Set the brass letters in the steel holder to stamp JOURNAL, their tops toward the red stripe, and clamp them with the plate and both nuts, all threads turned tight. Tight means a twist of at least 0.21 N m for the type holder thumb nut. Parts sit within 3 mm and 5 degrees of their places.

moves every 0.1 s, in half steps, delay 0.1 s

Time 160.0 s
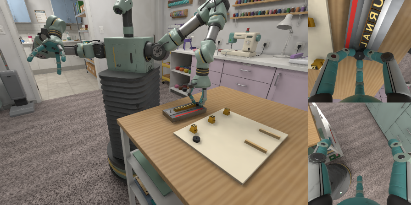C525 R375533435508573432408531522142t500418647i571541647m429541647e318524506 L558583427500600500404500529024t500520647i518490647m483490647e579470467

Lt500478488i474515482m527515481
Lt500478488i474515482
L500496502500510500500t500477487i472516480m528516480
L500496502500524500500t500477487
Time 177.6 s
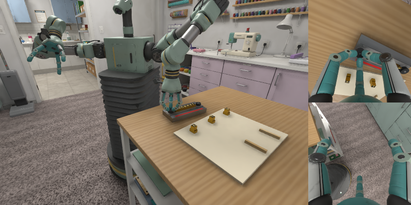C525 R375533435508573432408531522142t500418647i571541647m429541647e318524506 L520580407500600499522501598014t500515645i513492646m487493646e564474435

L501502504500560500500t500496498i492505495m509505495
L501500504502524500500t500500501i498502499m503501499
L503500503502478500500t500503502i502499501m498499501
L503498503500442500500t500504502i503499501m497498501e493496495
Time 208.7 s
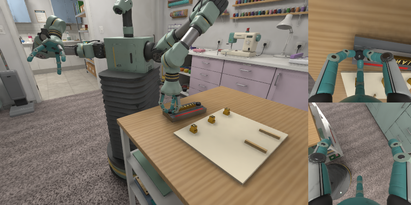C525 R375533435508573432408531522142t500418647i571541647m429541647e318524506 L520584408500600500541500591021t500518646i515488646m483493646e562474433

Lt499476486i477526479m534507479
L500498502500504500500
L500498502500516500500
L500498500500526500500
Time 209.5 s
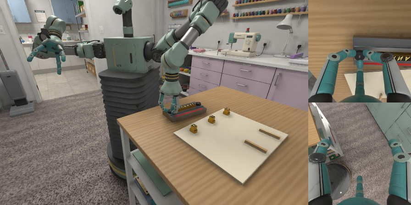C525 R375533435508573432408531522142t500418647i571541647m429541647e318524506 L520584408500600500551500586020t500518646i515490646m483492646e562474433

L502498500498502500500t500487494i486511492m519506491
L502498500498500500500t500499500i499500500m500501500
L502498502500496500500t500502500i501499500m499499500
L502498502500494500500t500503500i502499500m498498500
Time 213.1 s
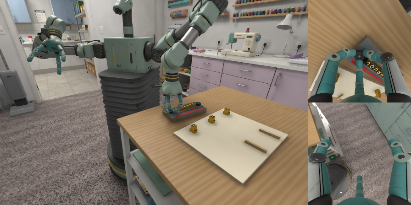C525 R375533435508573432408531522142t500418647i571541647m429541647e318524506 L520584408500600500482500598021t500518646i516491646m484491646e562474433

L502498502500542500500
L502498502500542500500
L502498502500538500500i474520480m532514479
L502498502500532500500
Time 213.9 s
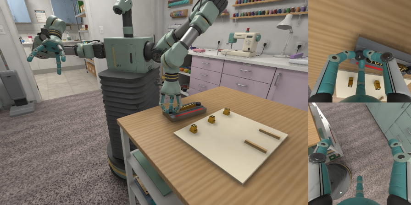C525 R375533435508573432408531522142t500418647i571541647m429541647e318524506 L520584408500600500523500597021t500518646i512486645m481496646e562474433

Li479527480m535506479
hold
L502496500500504500500t499476487i480528480
L502498500500518500500t499476487i480529479m535505479
L502498502500530500500
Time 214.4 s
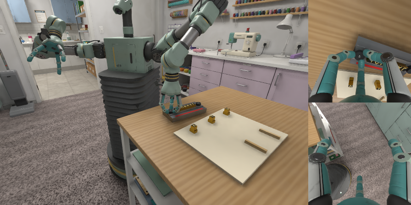C525 R375533435508573432408531522142t500418647i571541647m429541647e318524506 L520584408500600500524500597020t500518646i513487646m483496646e562474433

L500498502498526500500t499476487i479530479m534503480
hold
Lt499477487i480532478m532500481
hold
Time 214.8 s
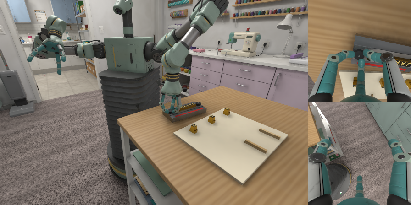C525 R375533435508573432408531522142t500418647i571541647m429541647e318524506 L520584407500600499536501593020t500518646i514486646m484497645e562474433

Lt499477487i481534478m532499482
Lt499482491i483527484m526501487
Lt500494498i493508497m508501497
Lt500501500i500499500m499500500
Lt500502500i502499500m499499500
L498498502t500503500i503500500m499498500
Li503500500
hold
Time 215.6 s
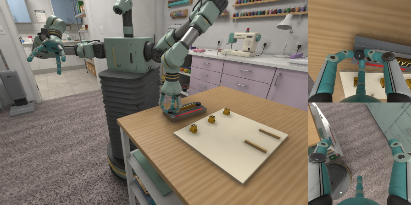C525 R375533435508573432408531522142t500418647i571541647m429541647e318524506 L520583407500600499537500593026t500521646i515484646m480496646e562474433

Lm501498499
hold
Lm501498499
hold
Lt500501500
Lm502499500
Lm502500500
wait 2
L500494502
L500488502
L500472502t500499500
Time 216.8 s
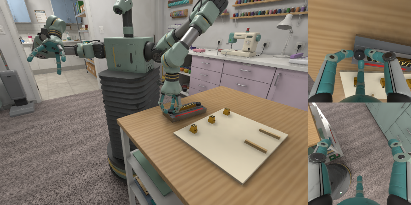C525 R375533435508573432408531522142t500418647i571541647m429541647e318524506 L520583407500600499537500593028t500522646i517484646m480494646e562474433

L500456502t500503500i504499500m497497500
L500430502498494500500t500512500i513497500m488491500e515476542
L501412504492486500500t500521500i520493500m481486501e527476556
L501406504484470500500t500526500i524490500m477484501
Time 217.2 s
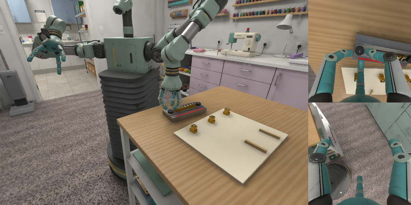C525 R375533435508573432408531522142t500418647i571541647m429541647e318524506 L520576407500600499536501593035t500526646i521483646m478491645e563470438

L499414506476458501500t500527500i525488500m476484501
L499422504472450502500t500524500i526487500m475484500e516476564
L499426504470448505500t500528500i525487500m475485500e521486559
L501428504471450507500t500520501i519490500m481488500
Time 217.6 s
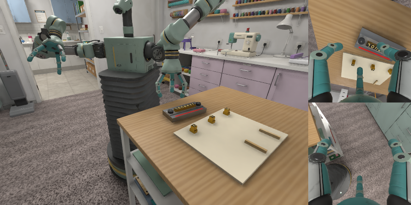C525 R375533435508573432408531522142t500418647i571541647m429541647e318524507 L520560408502599485513514598100t500559647i550470647m450472647e568465452

L501432504473454508500t500514500i513493499m487492499e515488550
L501446504479464509500t500506500e518502535
L501462504485474507500t500504500e515508521
L502478502491486504500t500502500e506504509
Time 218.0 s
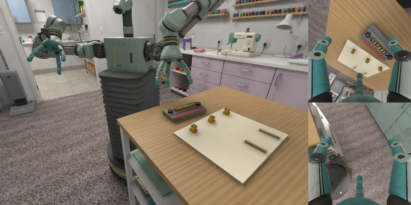C525 R375533435508573432408531522142t500418647i571541647m429541647e318524506 L520547408504595469483531594142t500580647i570459647m429459647e571463462

hold
hold
hold
hold
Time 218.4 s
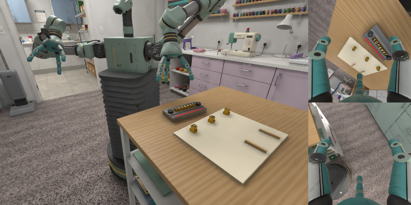C525 R375533435508573432408531522142t500418647i571541647m429541647e318524506 L520545407504594466477534591142t500583647i571459646m429459646e573464463

L500498502
hold
hold
hold
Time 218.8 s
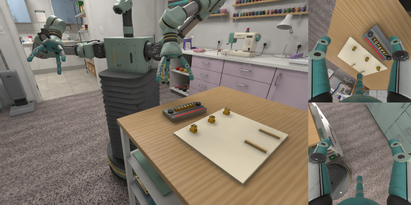C525 R375533435508573432408531522142t500418647i571541647m429541647e318524506 L520545407504594466477534591142t500583647i571459646m429459646e573464463

hold
hold
hold
hold
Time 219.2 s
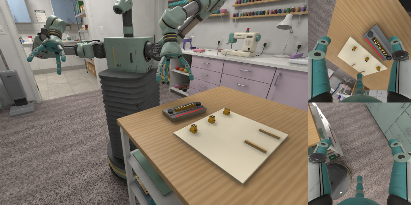C525 R375533435508573432408531522142t500418647i571541647m429541647e318524506 L520545407504594466477534591142t500583647i571459646m429459646e573464463

done
